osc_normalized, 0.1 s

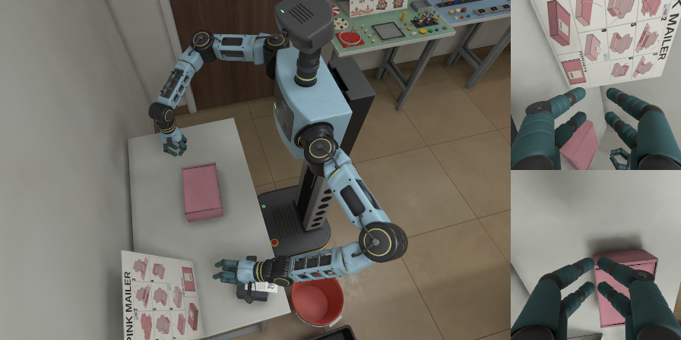R 516 -146 960, -4 5 -100, -99 15 4, 3, tips 19 -10 131, 19 10 131, -19 10 131, -19 -10 131. L 432 403 990, 83 -31 -47, 44 -16 88, 25, tips 18 21 131, 19 -21 131, -19 -21 131, -19 20 131. Base. Camera 375 667 2016, -12 -51 -85, -97 25 -1

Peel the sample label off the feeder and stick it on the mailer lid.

[-0.021, -0.014, 0.034, -0.018, -0.008, 0.030, 0.93, 0.000, 0.000, 0.000, 0.000, 0.000, 0.000, 0.000, 0.000, 0.000, 0.000, 0.000, 0.000, -0.129, 0.042, -0.038, 0.000, 0.000, 0.000, 0.54, 0.000, 0.000, 0.000, 0.000, 0.000, 0.000, 0.000, 0.000, 0.000, 0.000, 0.000, 0.000, 0.000, 0.000, 0.000]
